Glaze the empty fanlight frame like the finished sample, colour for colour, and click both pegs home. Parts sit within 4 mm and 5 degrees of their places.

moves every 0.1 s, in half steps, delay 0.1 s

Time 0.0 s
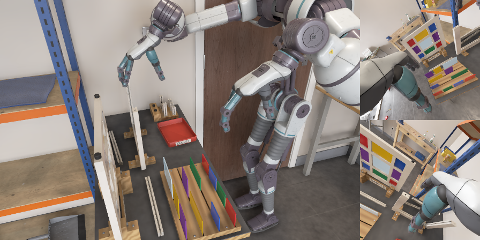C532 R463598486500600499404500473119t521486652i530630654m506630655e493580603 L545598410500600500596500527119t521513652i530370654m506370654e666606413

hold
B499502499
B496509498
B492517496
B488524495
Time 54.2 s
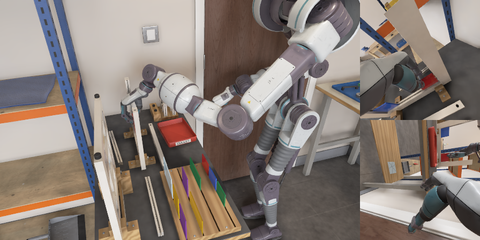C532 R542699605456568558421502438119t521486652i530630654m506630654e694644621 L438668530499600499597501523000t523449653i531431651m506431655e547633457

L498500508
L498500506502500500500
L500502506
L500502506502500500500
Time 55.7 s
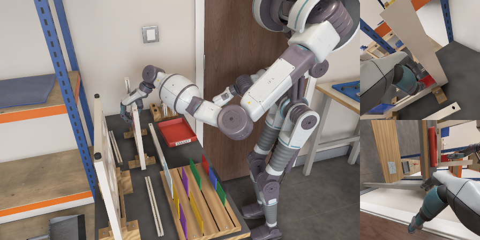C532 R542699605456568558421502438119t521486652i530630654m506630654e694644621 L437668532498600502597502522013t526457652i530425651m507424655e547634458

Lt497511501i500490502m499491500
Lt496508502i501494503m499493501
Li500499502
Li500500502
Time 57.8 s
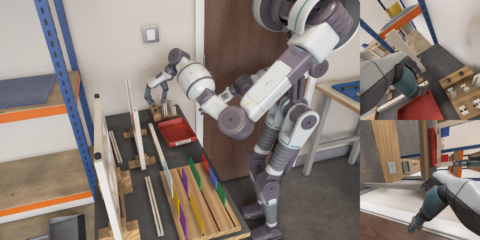C532 R542699605456568558421502438119t521486652i530630654m506630654e694645621 L469660563499600505597500525031t522468653i530416654m506416654e551641472

L550516597e502518574
L550520597502498498500e506518574
L548524593e509516572
L538538575e513516556
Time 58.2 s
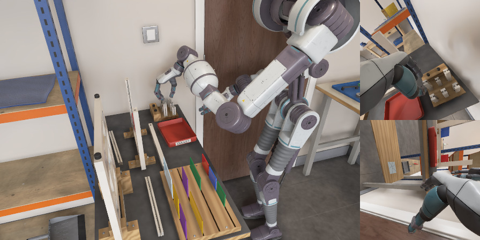C532 R542699605456568558421502438119t521486652i530630654m506630654e694645621 L479664584499600505597499526031t522468653i530416654m506416654e551645488

L529548555e517516540
L515546530e518514520
L506538510e514510504
L500526500
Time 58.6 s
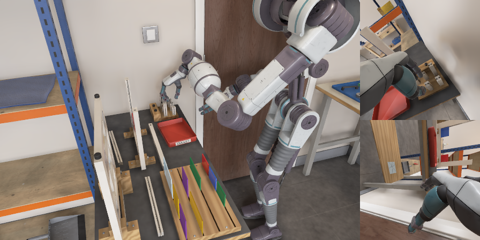C532 R542699605456568558421502438119t521486652i530630654m506630654e694645621 L483674592499600505597499526031t522468653i530416654m506416654e555647493

L500512500
hold
hold
hold
hold
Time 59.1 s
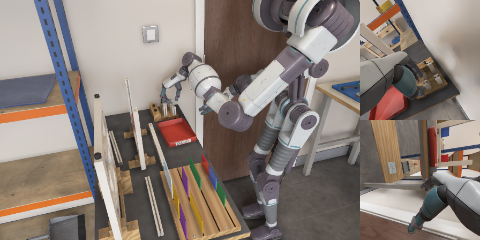C532 R542699605456568558421502438119t521486652i530630654m506630654e694645621 L483675592499600505597499526031t522468653i530416654m506416654e555648493

hold
L500508500
L500518500
L500526500
L500528500
L500526498
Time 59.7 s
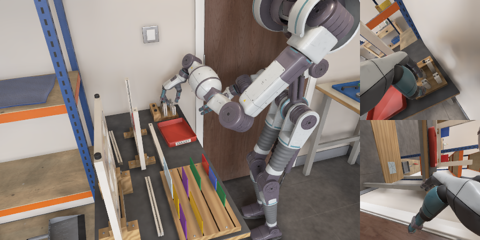C532 R542699605456568558421502438119t521486652i530630654m506630654e694644621 L483679592500600505597499526031t522468653i530416654m506416654e557649493

L500520500
L500510500
hold
hold
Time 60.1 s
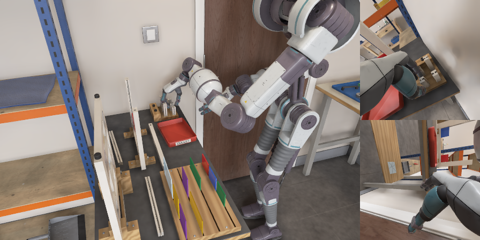C532 R542699605456568558421502438119t521486652i530630654m506630654e694645621 L483683592499600505597499526031t522468653i530416654m506416654e558650493

Lt508492500i500509500
Li501509500
Li500510499
Li500512497
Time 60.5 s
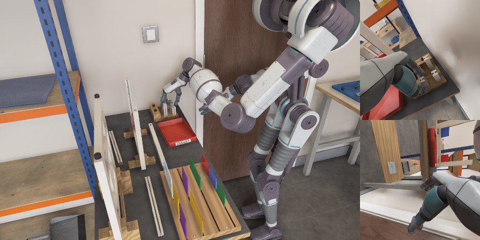C532 R542699605456568558421502438119t521486652i530630654m506630654e694645621 L483683592499600505597499526021t528461653i530424655m506416654e558650493

Lt502497500i499512497
Lt503495501i500511498
Lt504491500i500511498
Lt504486498i500513497
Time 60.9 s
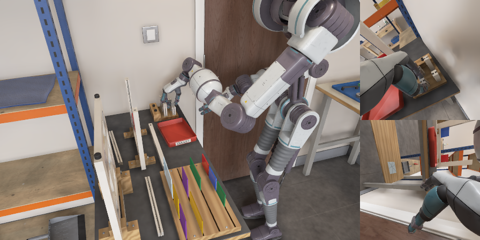C532 R542699605456568558421502438119t521486652i530630654m506630654e694645621 L483682592499600505597499526022t530464655i530429654m506416654e558650493

Lt503482495i499516494
Lt503485495i498518492
hold
Lt499495498
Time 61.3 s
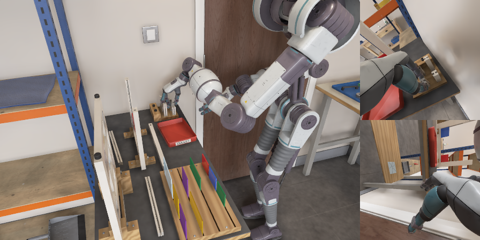C532 R542699605456568558421502438119t521486652i530630654m506630654e694644621 L483682592499600506597499526021t531464655i530430654m506416654e558650492

L500500500t498490496
L500486500t498484494
L498468500t499477492e486490500
L492442498t501470490e476482500
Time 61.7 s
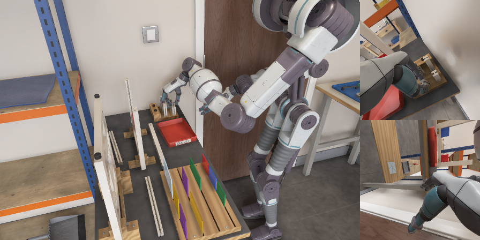C532 R542699605456568558421502438119t521486652i530630654m506630654e694645621 L483681592499600505597499526022t528467654i529433653m506416654e557649492

L484424496502502500500t504470491e470476501
L472412489502504498500e464468499
L462410477e460464493
L457428451502504498500
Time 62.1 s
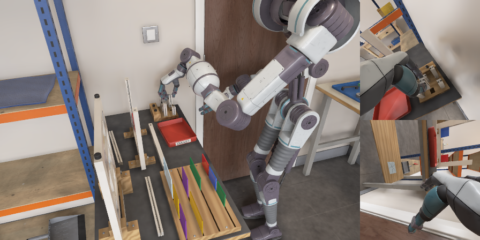C532 R542698605456568558421501438119t521486652i530630654m506630654e694645621 L479664590500600507597499524018t528460653i530427655m506416654e549643492

L458454425502504498500
L462476405502504498500
L466488399502504498500e504490418
L468496397e508490414
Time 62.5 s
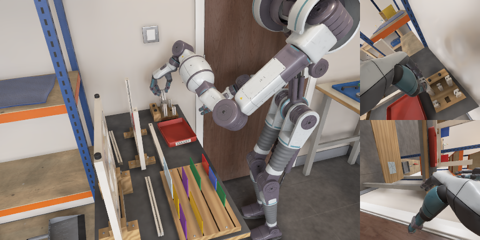C532 R542699605456568558421502438119t521486652i530630654m506630654e694644621 L471655573501600508598497521018t529460653i530427655m506416654e548640477

L468496399500502500500e512490418
L470498399500504498500e516492420
L468496397502504498500e518488422
L468496397e518486424
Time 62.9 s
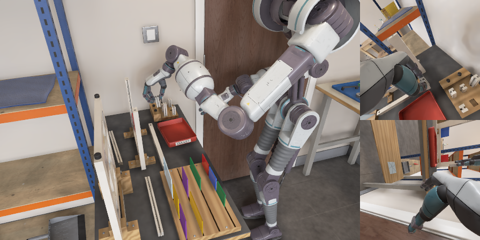C532 R542699605456568558421502438119t521486652i530630654m506630654e694644621 L464654551502600508598496519018t529460653i530427655m506416654e551638460

L468496397502502500500
L468502397
L468504399500502500500
L468512401500502498500
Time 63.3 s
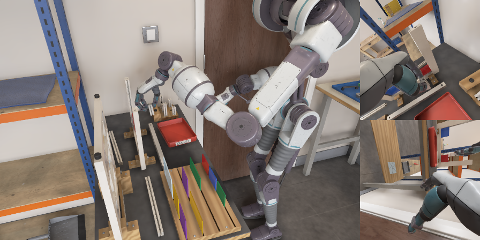C532 R542699605456568558421502438119t521486652i530630654m506630654e694644621 L457654526503600509598496517018t529460653i530427655m506416654e556635445

L468518401e525482439
L468526401502502500500
L470530403
L474538413
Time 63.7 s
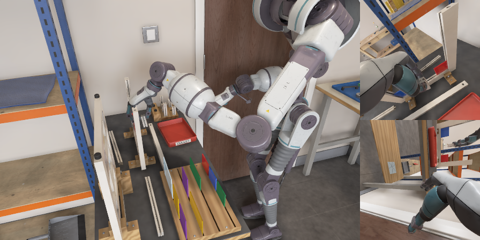C532 R542699605456568558421502438119t521486652i530630654m506630654e694644621 L451658508504599510599495515018t529460653i530427655m506416654e562632433

L475538427
L483538452
L488532476
L496522492
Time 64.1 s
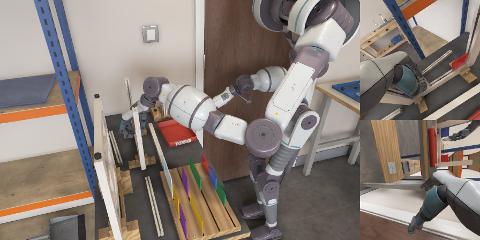C532 R542699605456568558421502438119t521486652i530630654m506630654e694644621 L446666494504599511599495515018t529460653i530427655m506416654e566632430

L498510498
hold
hold
L500500500
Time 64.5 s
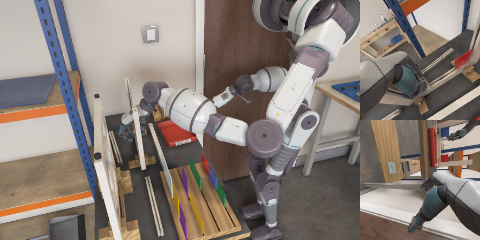C532 R542699605456568558421502438119t521486652i530630654m506630654e694645621 L446668494503599510599495515018t529460653i530427655m506416654e566632430

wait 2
L502500500500498502500
L502500500500494506500
L504500500500492508500
L506500500502490510500
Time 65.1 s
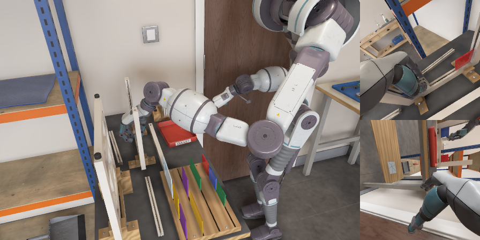C532 R542699605456568558421502438119t521486652i530630654m506630654e694644621 L446668494500599510598498518018t529460653i530427655m506416654e568634430

L506500500502488510500
L506500500500488510500
L504500502500490510500
L504500502502492508500e510506498
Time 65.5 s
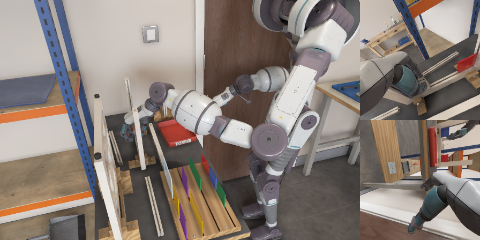C532 R542699605456568558421502438119t521486652i530630654m506630654e694644621 L447668494492599511596505526018t529460653i530427655m506416654e571637430

hold
hold
hold
hold
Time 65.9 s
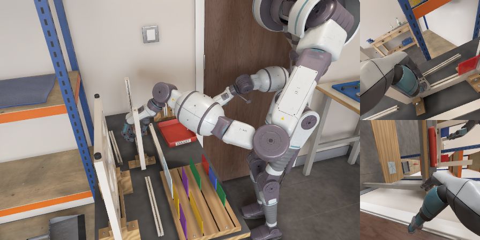C532 R542699605456568558421502438119t521486652i530630654m506630654e694645621 L447668494489599511595507529018t529460653i530427655m506416654e572637430

hold
L500506498
L502512496498500500500
L502512492
L502506492
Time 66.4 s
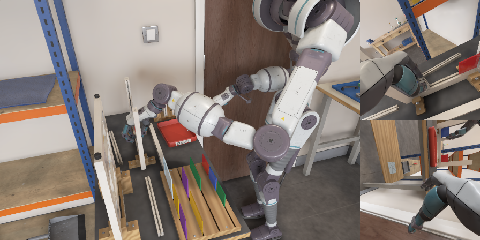C532 R542699605456568558421502438119t521486652i530630654m506630654e694644621 L447669493489599510595507529018t529460653i530427655m506416654e573637429

L502502492
L502502494
L502500494
L502500494498500500500
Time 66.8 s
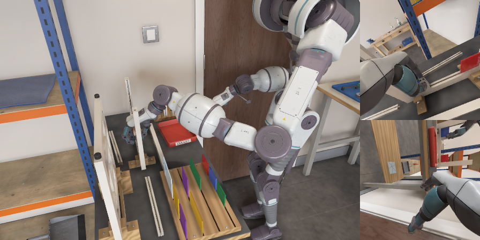C532 R542699605456568558421502438119t521486652i530630654m506630654e694644621 L448670492489599510595507529018t529460653i530427655m506416654e574637429

L500500494496500500500
L500500496496500500500
L500500496496502500500
L502502498498504498500
